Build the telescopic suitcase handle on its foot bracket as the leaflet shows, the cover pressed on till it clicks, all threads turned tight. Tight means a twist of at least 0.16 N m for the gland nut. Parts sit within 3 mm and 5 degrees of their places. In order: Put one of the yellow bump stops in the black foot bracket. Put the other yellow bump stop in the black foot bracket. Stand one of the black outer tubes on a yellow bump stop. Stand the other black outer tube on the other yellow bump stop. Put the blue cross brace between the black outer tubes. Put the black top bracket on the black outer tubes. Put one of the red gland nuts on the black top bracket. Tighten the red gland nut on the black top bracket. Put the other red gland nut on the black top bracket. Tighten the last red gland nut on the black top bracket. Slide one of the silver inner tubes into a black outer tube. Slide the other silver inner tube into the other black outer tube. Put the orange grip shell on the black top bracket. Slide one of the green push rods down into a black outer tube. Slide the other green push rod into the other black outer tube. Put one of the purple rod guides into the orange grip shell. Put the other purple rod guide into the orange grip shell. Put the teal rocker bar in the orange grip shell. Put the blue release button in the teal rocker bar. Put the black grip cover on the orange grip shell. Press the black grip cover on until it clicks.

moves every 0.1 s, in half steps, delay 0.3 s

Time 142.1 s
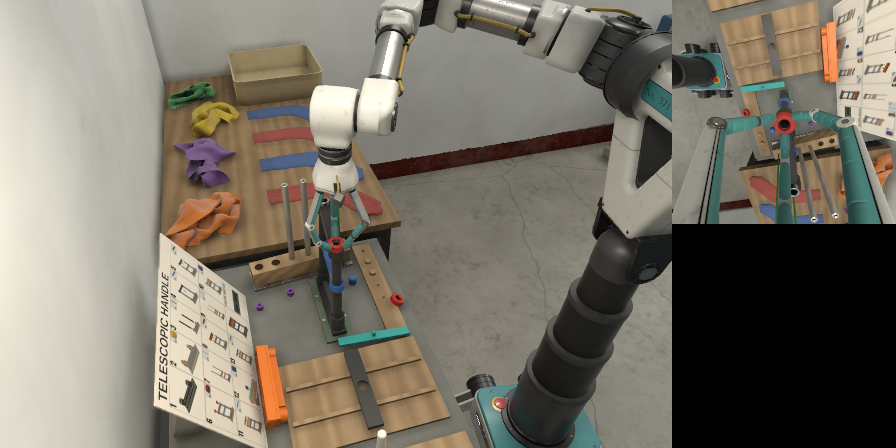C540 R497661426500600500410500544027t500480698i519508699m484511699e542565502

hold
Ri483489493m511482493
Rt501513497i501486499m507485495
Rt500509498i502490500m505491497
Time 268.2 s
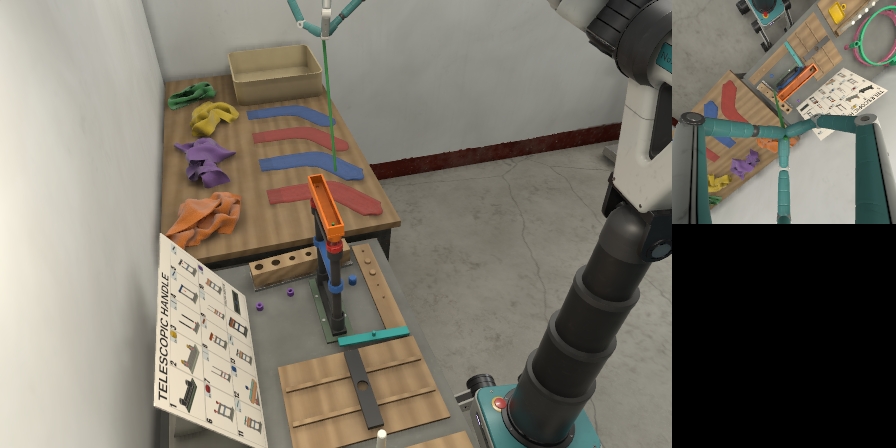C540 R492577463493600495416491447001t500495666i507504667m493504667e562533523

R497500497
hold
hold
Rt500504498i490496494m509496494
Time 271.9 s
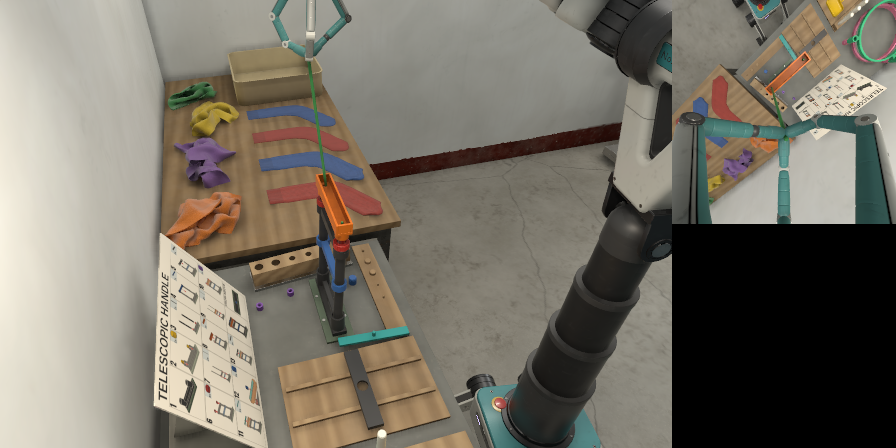C540 R486585459491599495417490446001t500495666i506504666m493504666e559536521

R503494497t500503499m510496494
R503490497
R503488497
R503488497
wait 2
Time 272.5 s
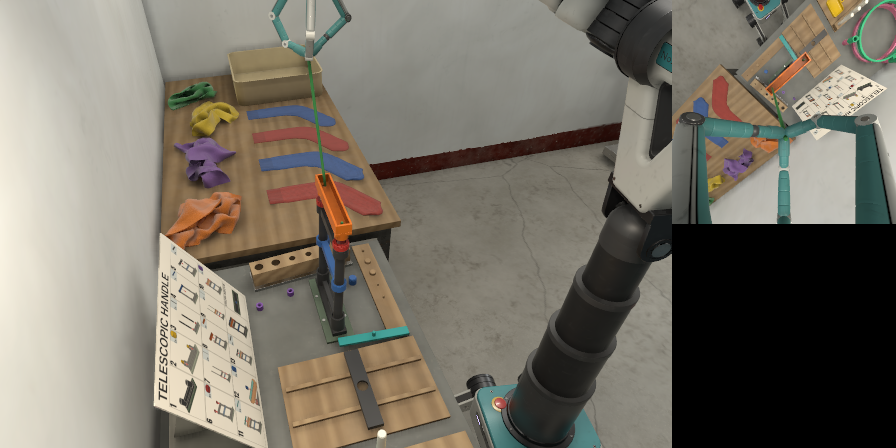C540 R486584459492600495417490446001t500495666i506504666m493504666e559536521

hold
hold
hold
R504498502
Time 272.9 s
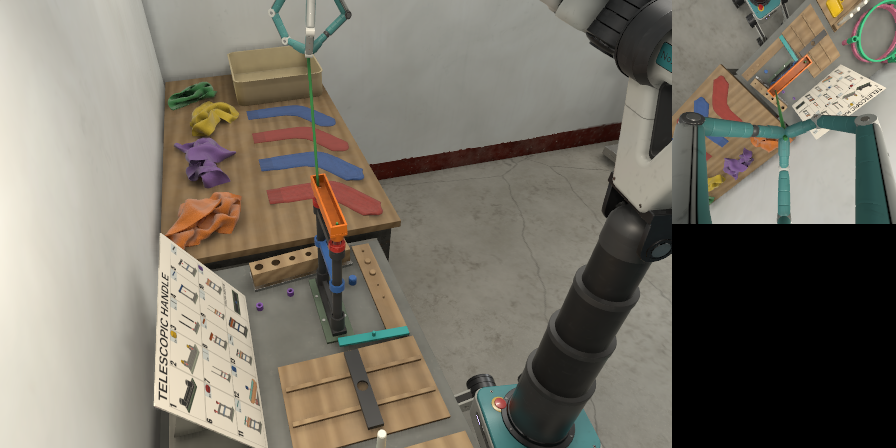C540 R486583459491599495417490446001t500495666i506504666m493504666e559535521

R502498506
R501498507
R501500504
R503502500
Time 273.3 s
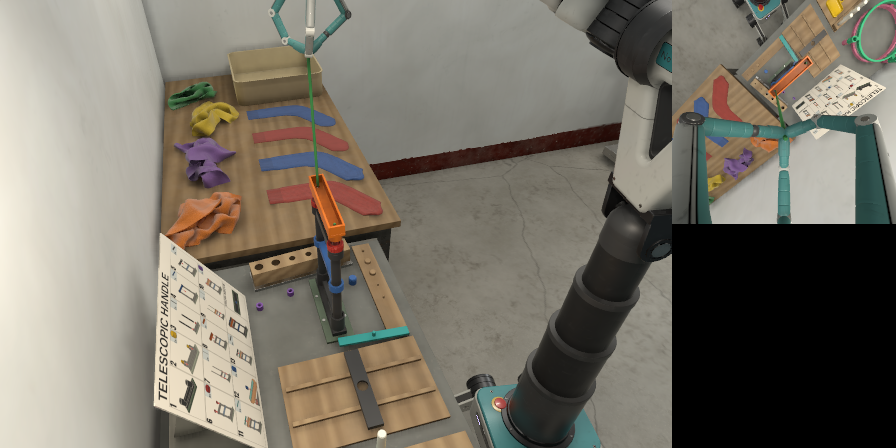C540 R486583459491599495417490446001t500495666i506504666m493504666e559535521

R503504497
R503506497
R503506497
hold
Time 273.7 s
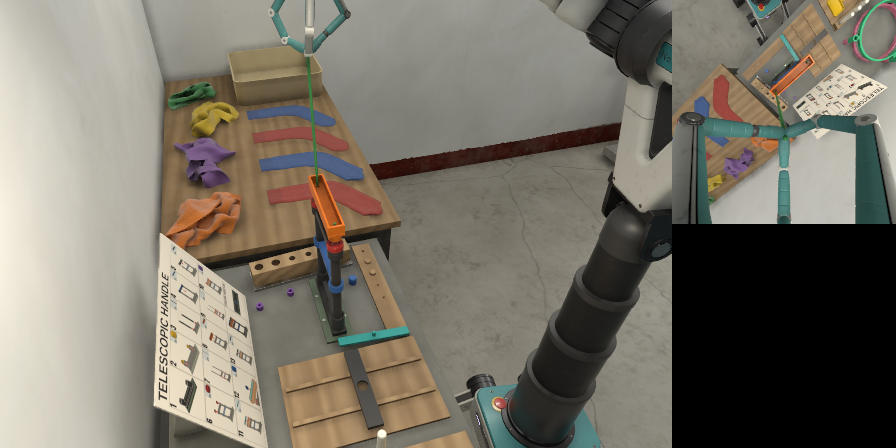C540 R486584461491599495417490446001t500495666i506504666m493504666e559536522

R503500497
hold
hold
R507508499500500503500
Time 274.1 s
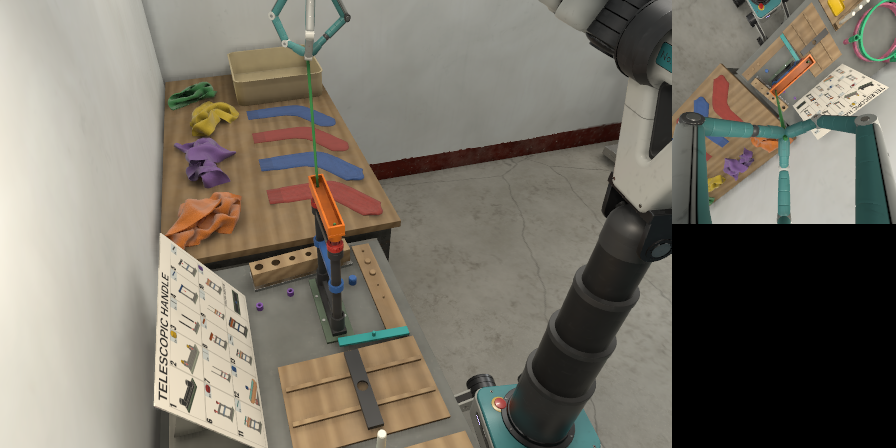C540 R485585461491599495417490446001t500495666i506504666m493504666e559537522

R510518500
R514526502498500504500
R514526502
R511528501498500504500
R510532500
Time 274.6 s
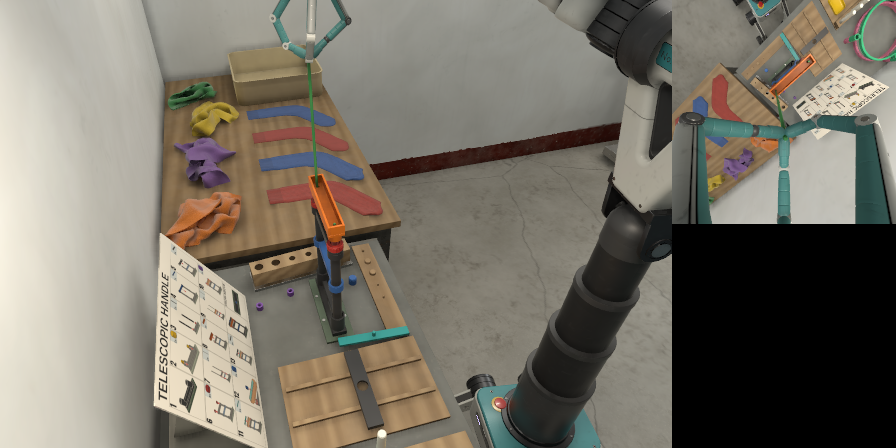C540 R486587461490599495417489446001t500495666i506504666m493504666e560538523

R507546499e512518518
R506564498
R503582497
R503596497
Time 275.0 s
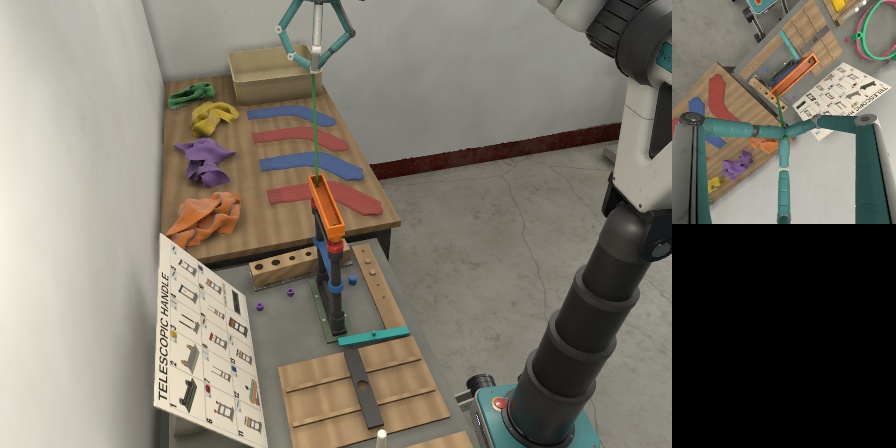C540 R487592462488599494417487446001t500495666i506504666m493504666e562541527

R503602497
R503602497e504540515
R503602497
R503602497
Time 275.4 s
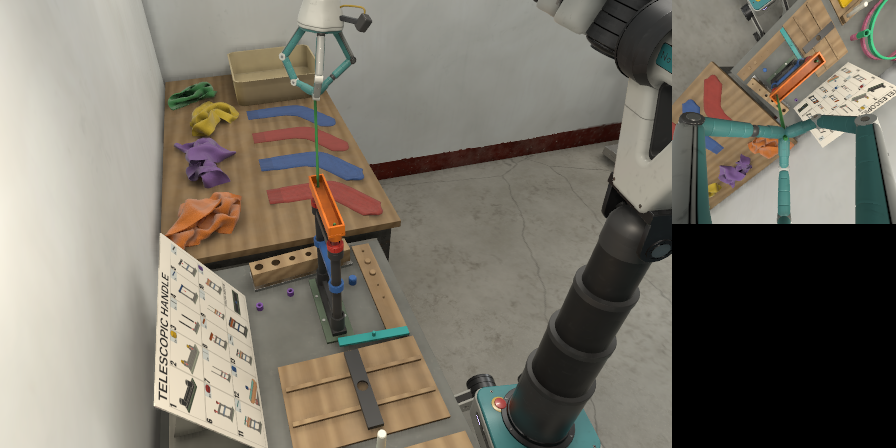C540 R488606462488599494417487446001t500495666i506504666m493504666e562546529

R503602497
R503600497
R503590497e497536503
R503578497e500526503
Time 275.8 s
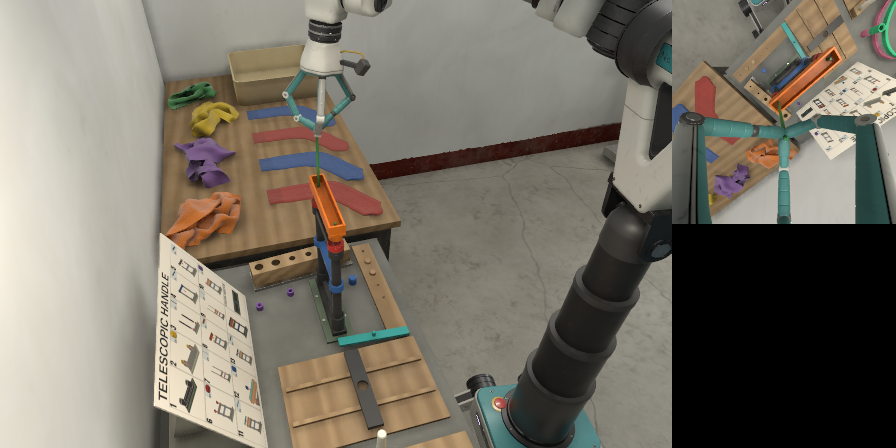C540 R488626462489599494417487446001t500495666i506504666m493504666e562553530

R503558497
R503546497
R503534497
R503528497t500503499i493496495m507497496
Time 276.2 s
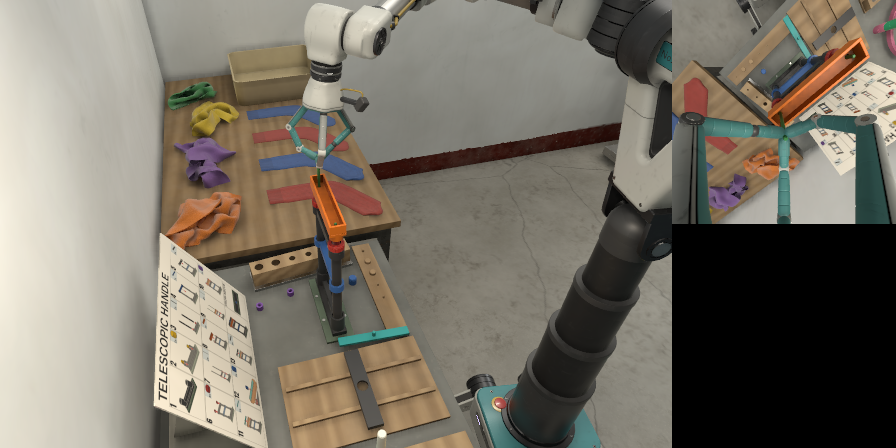C540 R488643462489599493417487446001t500495666i506504666m493504666e561560530

R503516497t500501500i497499499m503499499
R503506497t500499500i500501500m499500500
Rt500499500i501501500m499501500
Rt500498499i502501499m499501499
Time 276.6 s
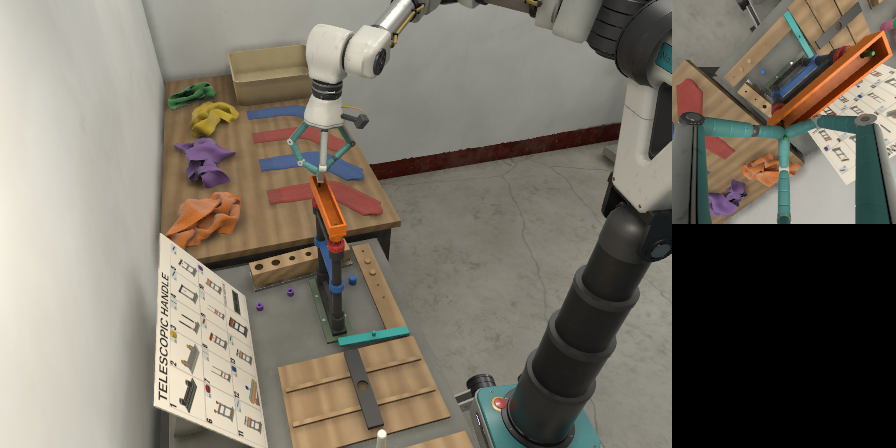C540 R488651462488599493417487446001t500494667i506504666m493504666e561563530

Rt500497499m499501499
Rt500493500i505502500m495503500
Rt500494501
Rt500496501
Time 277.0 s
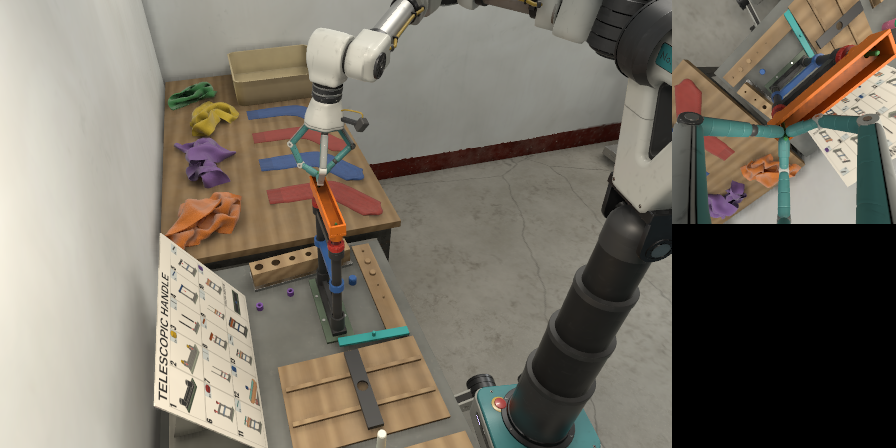C540 R488652462488599493417487446005t500493667i508505667m491505667e561563530

Rt500498501i501501501m499500501
hold
hold
R502496499t500499500i501500500
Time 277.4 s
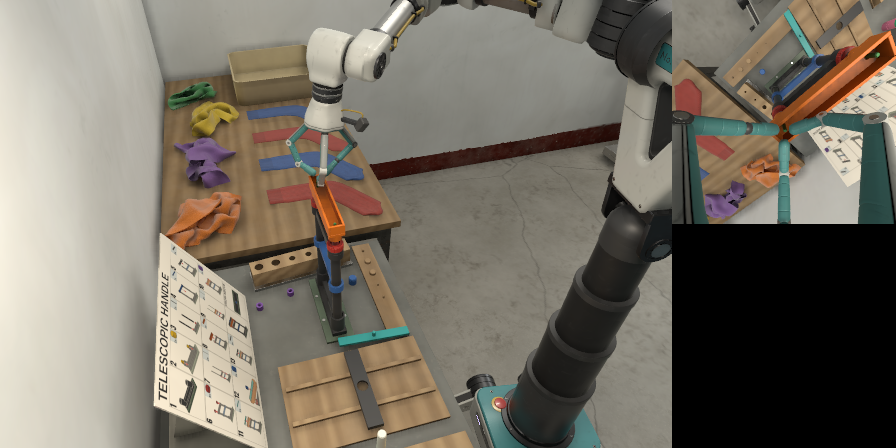C540 R488652462488599493417487446017t500486667i513507667m487508667e561563530

R502486499t500494500i505503500m495503500
R503472497t500494500i506503500
R503456497
R503446497
R502448499
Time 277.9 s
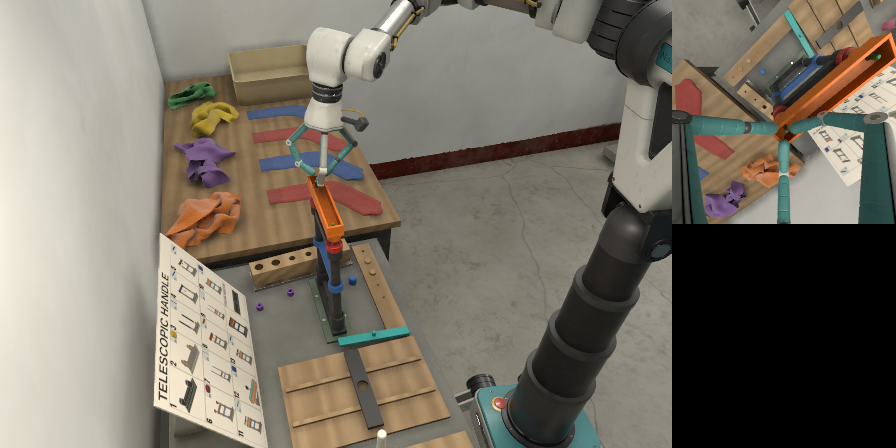C540 R488651462488599493417487446022t500483667i515509668m485508668e561563530

R503458497
R503476497
hold
hold
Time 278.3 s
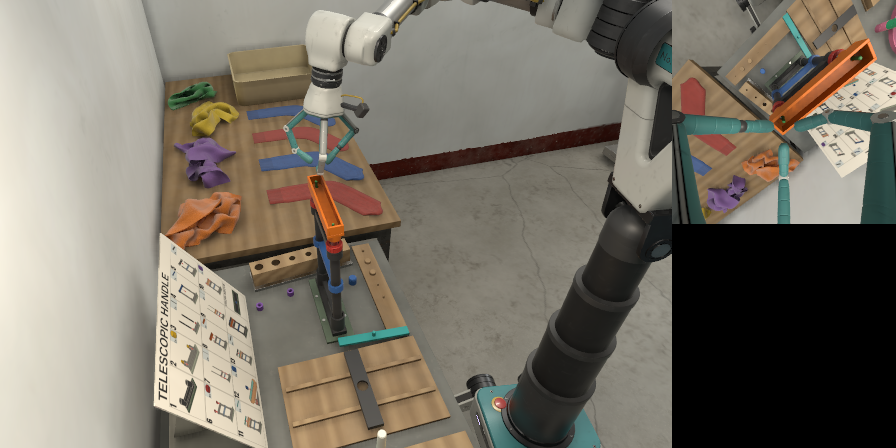C540 R488643462488599493417486446030t500479668i519511668m482510668e561560531

hold
hold
B500495506
B501485516
B502474527
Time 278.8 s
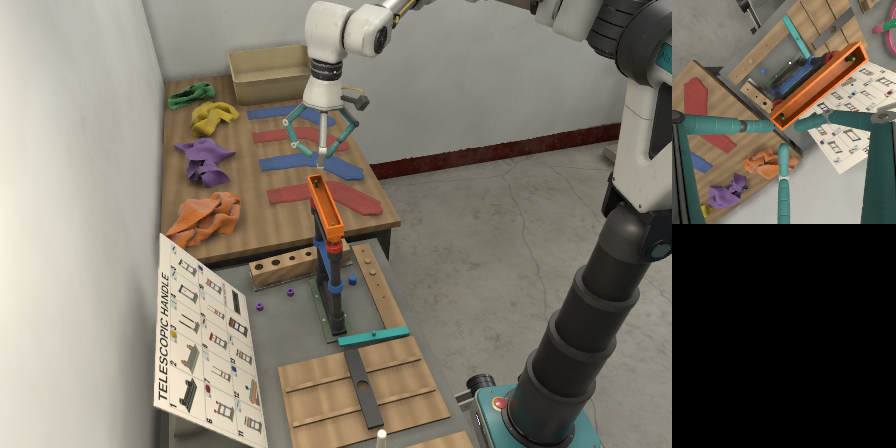C540 R488640462488599493417487446030t500479668i519511668m482510668e561559531

B504465536
B505456545
B505450553
B506445559
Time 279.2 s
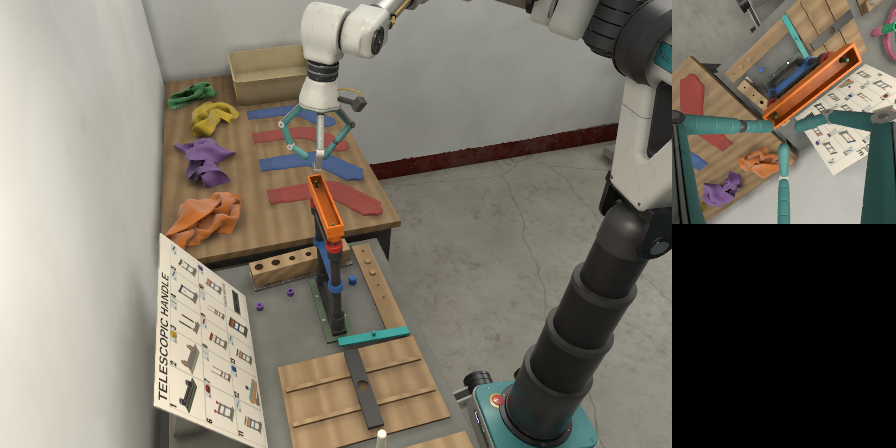C540 R485640459488599493420487442030t500479668i519511668m482510668e556560533

B507443563
B508441564
B508441564
B508443562
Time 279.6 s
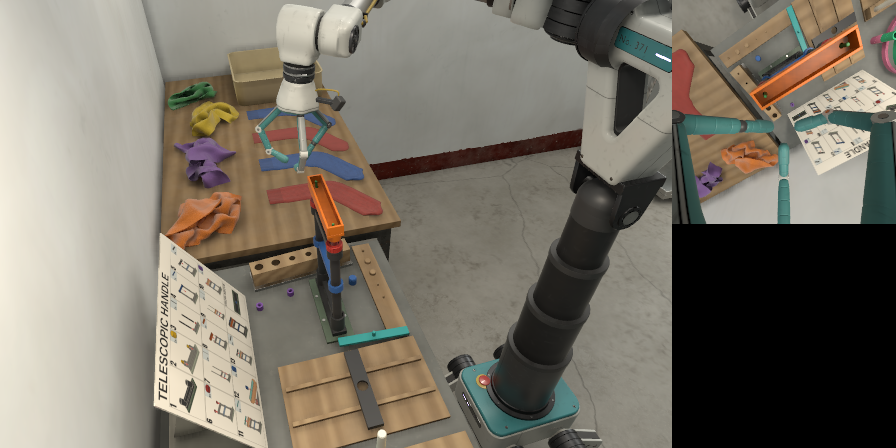C540 R474640457490599491430487430030t500479668i519511668m482510668e533560540

B507447558
B506453551
B504460543
B503468535
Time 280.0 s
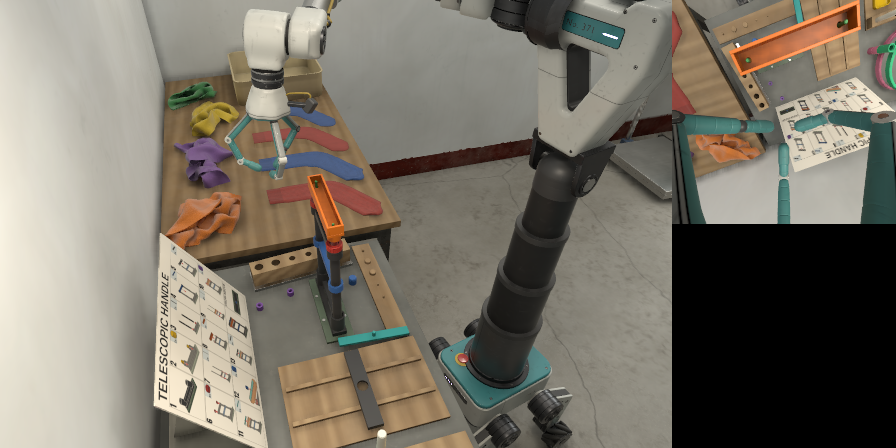C540 R461641450492599489444487418030t500479668i519511668m482510668e503560542

B502477525
B501487514
hold
hold
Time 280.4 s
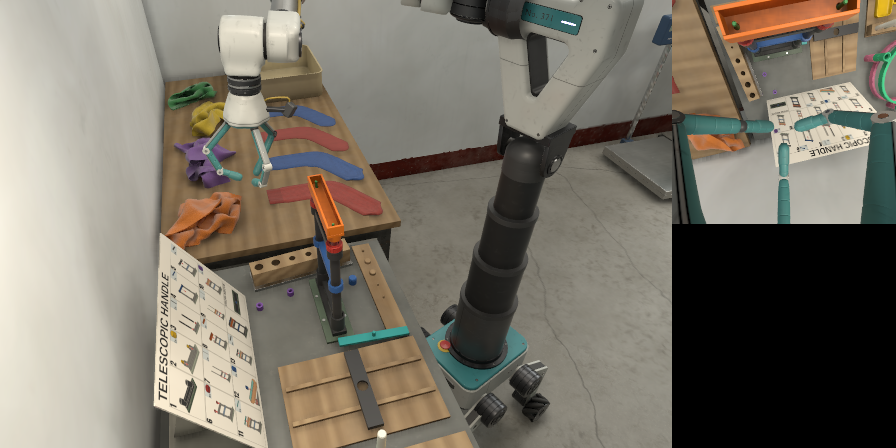C540 R453641444494599488456487411030t500479668i519511668m482510668e482559539

hold
hold
hold
hold
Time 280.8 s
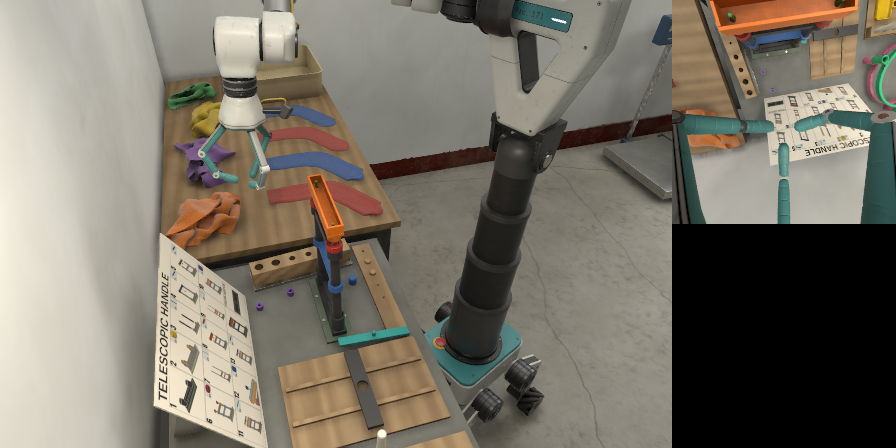C540 R453640442494599488458487410030t500479668i519511668m482510668e478559538

R499498506
hold
hold
hold
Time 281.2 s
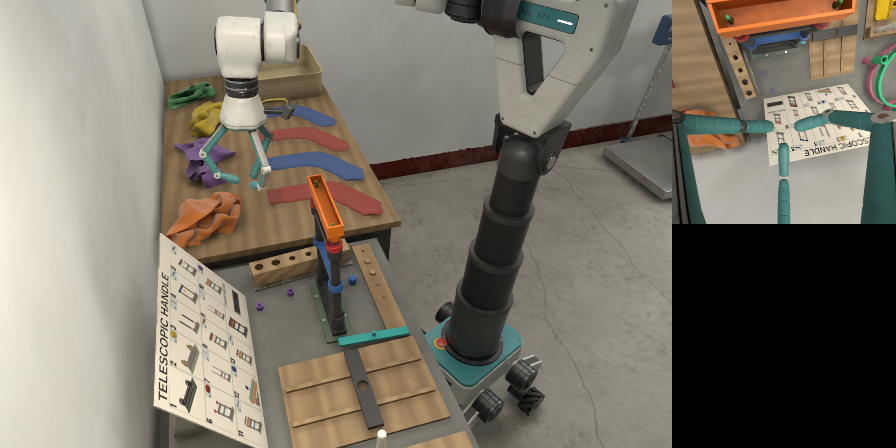C540 R453640442493599488458487410030t500479668i519511668m482510668e479559539

Rt500499500m499501500
Rt500492509i506503509m494504509
Rt500470525i524514525m476514525
Rt500446530i546527530m453527530
Rt500441518i550529519m449529519
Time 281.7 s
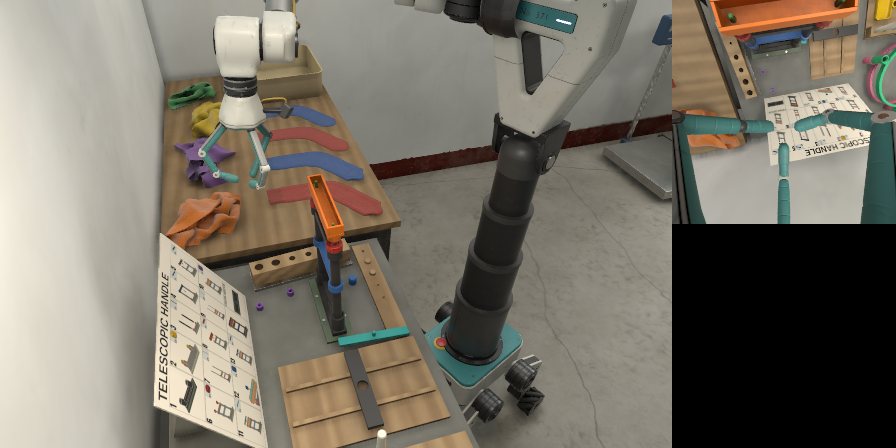C540 R453640442494599488458487410031t500478668i519511668m481511668e479559540

Ri530517506m470517506
Rt500484499i516509499m485509499
hold
R503498500
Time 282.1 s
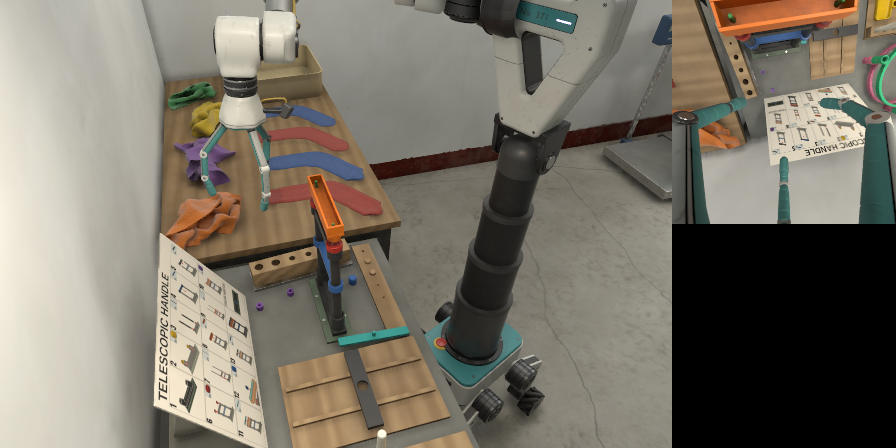C540 R453640442494599488458487410145t500420700i568539700m432539700e479559540

Rt500503500i498499500m502499500
R505506503502502499500t500509500i492496500m507496500
R509518505504502499500t500512500i490494500m510494500
R516546510509504495500t500512500i490494500m510494500
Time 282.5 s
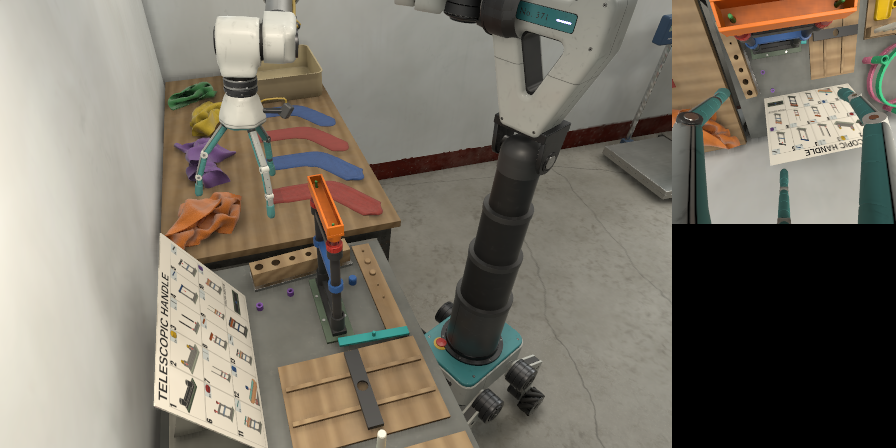C540 R453640442494599488458487410175t500404699i583548699m417548699e479559539

R523574515515506493500t500512500i490494500m510494500
R526600520518508491500t500512500i490494500m510494500
R528610521520510489500t500512500i490494500m510494500e492534468
R529614523518510488500t500512500i490494500m510494500
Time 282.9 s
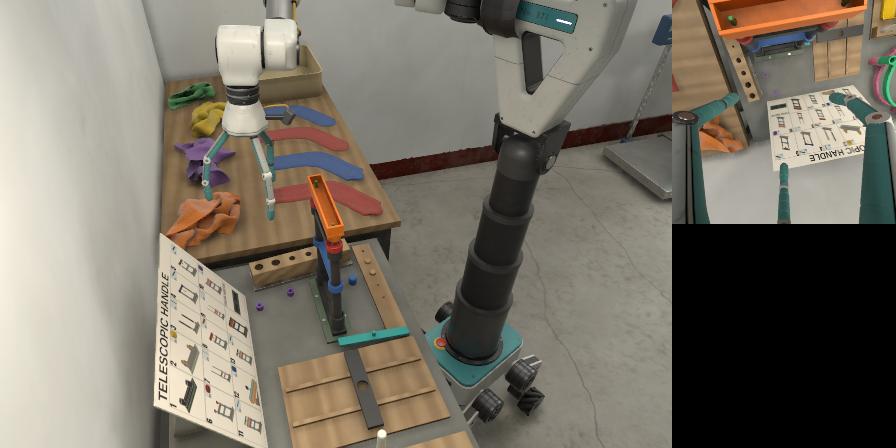C540 R454646444495600492457491410149t500419699i570540700m430540700e478561539

R529614523518510488500t500512500i490494500m510494500
R527614524518510488500t500512500i490494500m510494500
R526614523520510489500t500512500i490494500m510494500
R521614517517510489500t500512500i490494500m510494500e499552447
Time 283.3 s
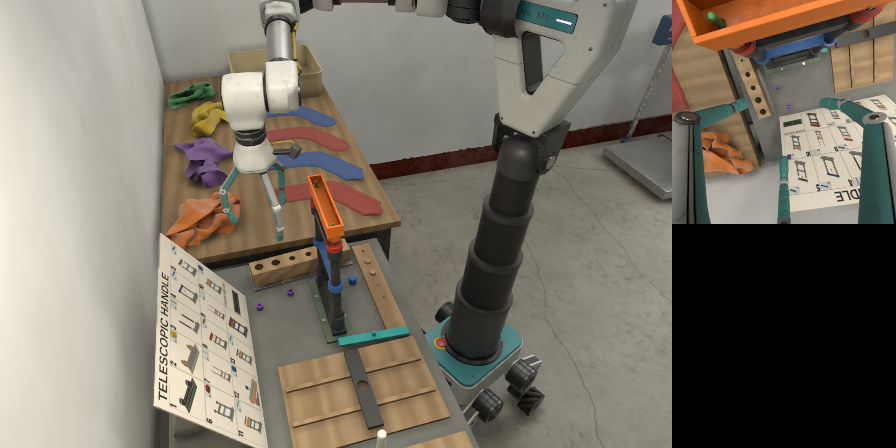C540 R459666448503600504451505413117t500436699i557532700m444533700e477567533

R515612509517508489500t500512500i490494500m510494500
R507596502514508492500t500512500i490494500m510494500
R504578502512506493500t500512500i489494500m511494500
R504550502t500512500i489494500m511494500
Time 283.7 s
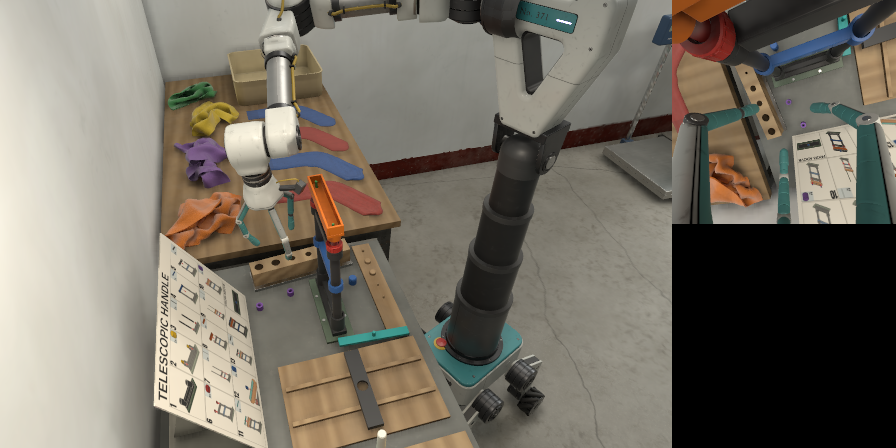C540 R463687453511598515447519417086t500453699i543525700m457525700e476576524

R505530503t500512500i489494500m511494500
R505516503t500511500i489494500m511494500
R504508502t500505500i495497500m505497500
Rt500503500i495497500m505497500
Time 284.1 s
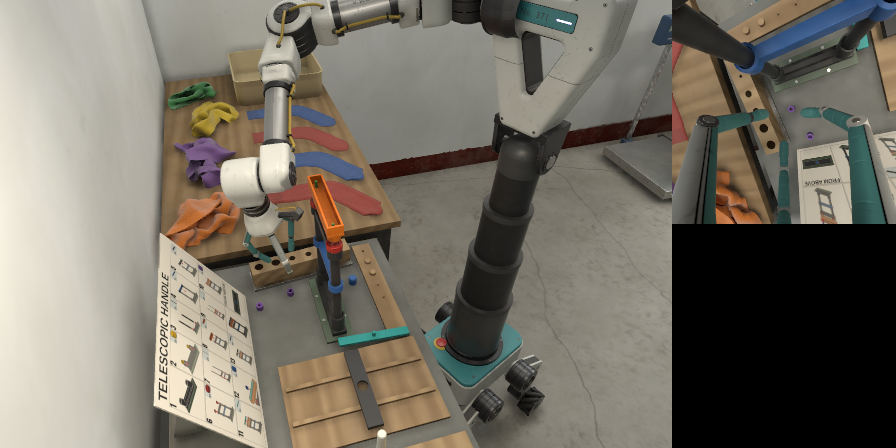C540 R464701454516596521445527421054t500469700i530517700m470517700e477585515

R503500500t500503499i496498499m504498499
Rt500508498i490495497m510494497
Rt500500501i499500500m501499500
Rt500497501i502501501m498501501
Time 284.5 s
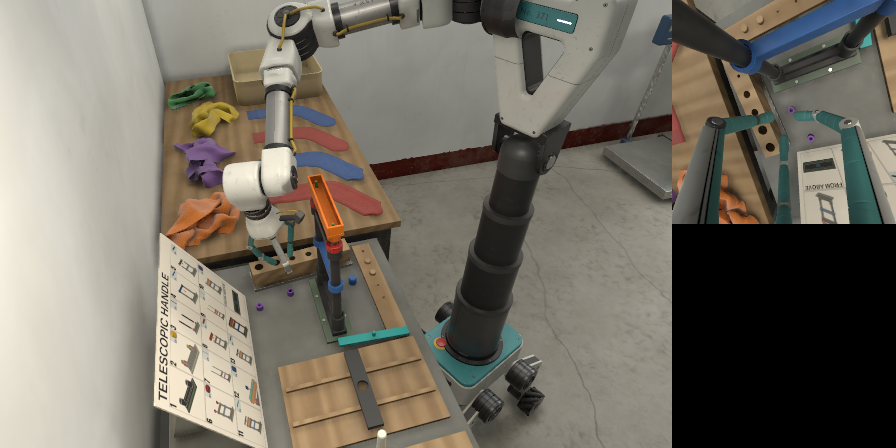C540 R464703454516596521445526421034t500477699i521512700m479512700e477586515

hold
hold
hold
hold
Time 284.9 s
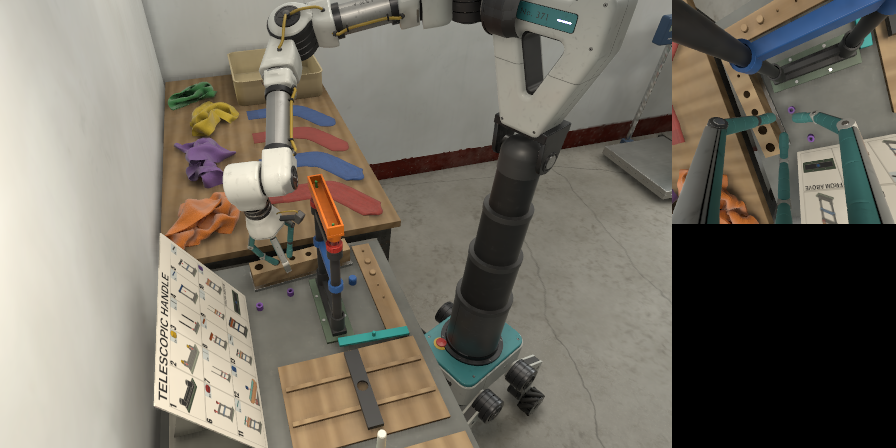C540 R465703454516596521445526421030t500478700i518511699m482510699e477586515

hold
R503500500
R503512500e507544515
R503528500e513584526
R503548503e518614529
R501558502e520618522
R503558500e520608515
R503548500e516592510
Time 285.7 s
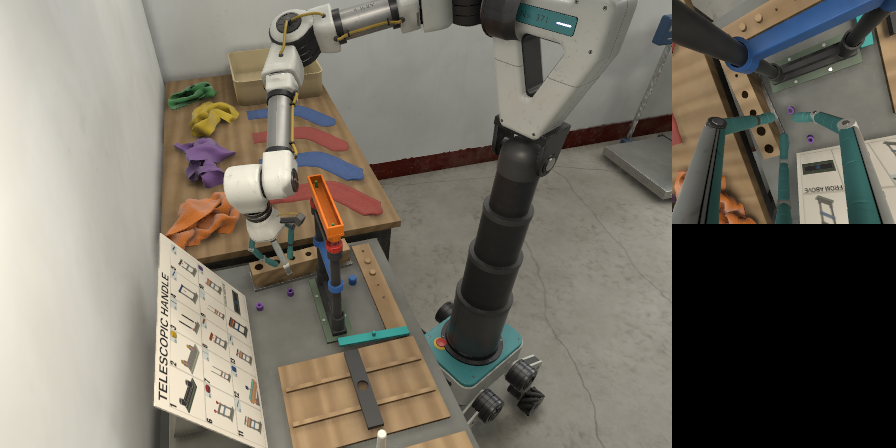C540 R465706454516596521445526421031t500478699i519511699m481511699e478593517

R503542500e513582510
R503542500e515584509
R503542500e518588509
R502530499e518586509
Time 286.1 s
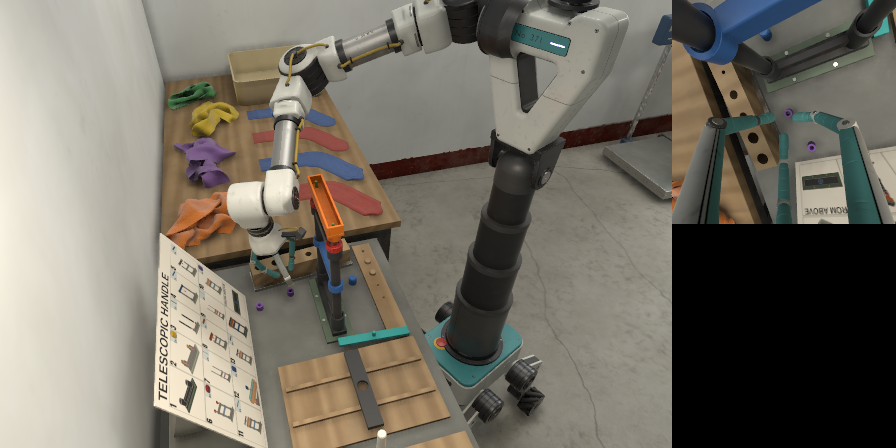C540 R464716454516596521445526421031t500478699i519511699m481511699e482612520

Re516564507
R504502499
hold
hold
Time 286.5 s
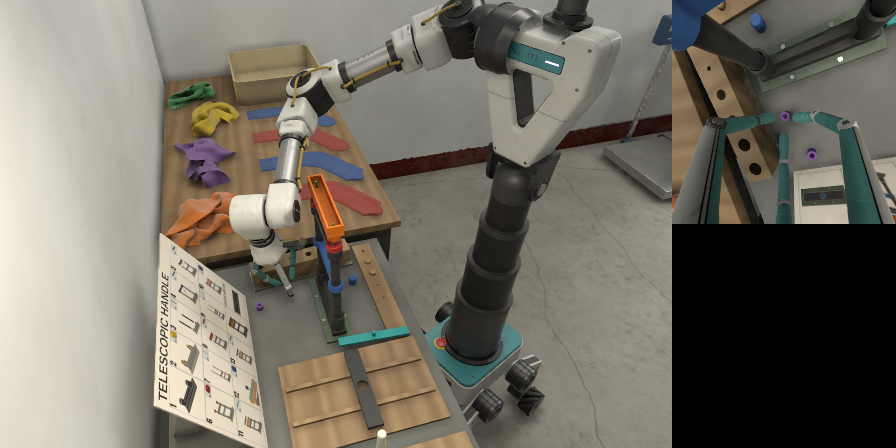C540 R464724454516596521445526421031t500478699i519511699m481511699e484628522

hold
R504510502
R505518503499500498500
R508530507
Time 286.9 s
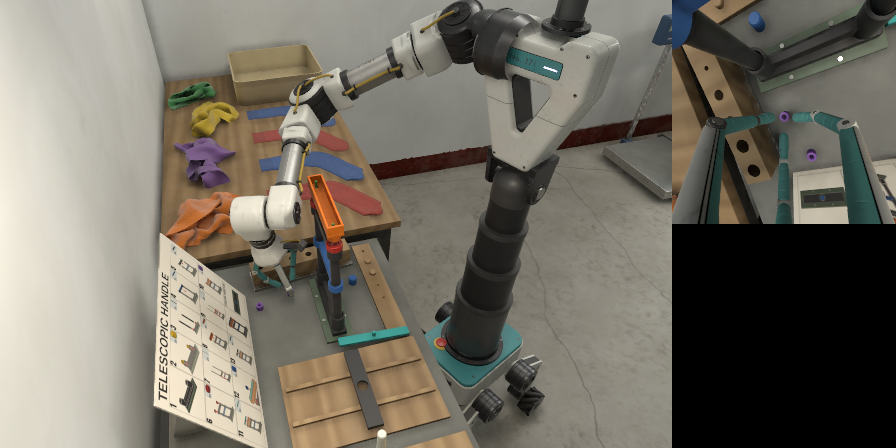C540 R465724454516596521445526421031t500478699i519511699m481511699e486632522

R508532507499502498500
R509532505
R508524504
R505514503498500501500
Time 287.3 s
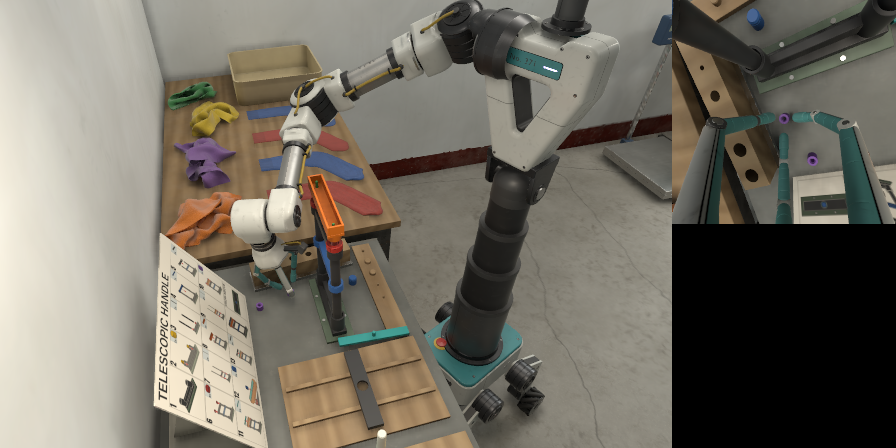C540 R465727455517596520445526421031t500478699i519511699m481511699e486633522

hold
hold
R503498500t500503500i498499500m502499500
Rt500505500i496498500m504498500
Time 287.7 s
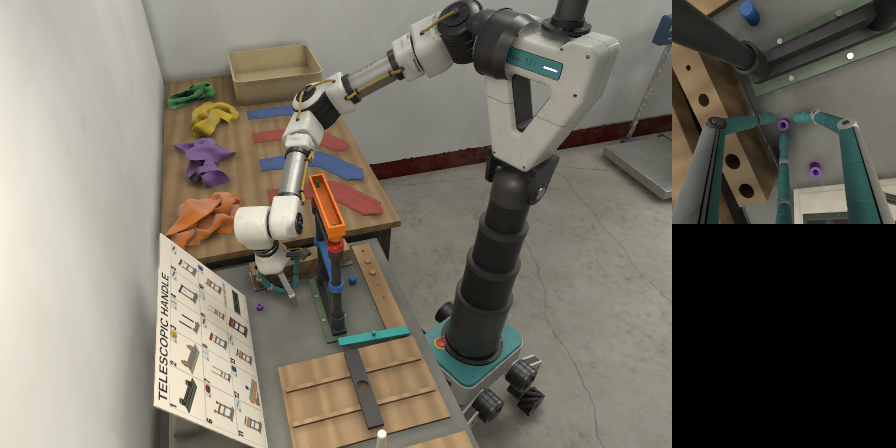C540 R466732456517596520445526421031t500478699i519511699m481511699e487635522

Rt500505500i496498500m504498500
Rt500505500i496498500m504498500
Rt500505500i496498500m504498500
Ri496498500m503498500
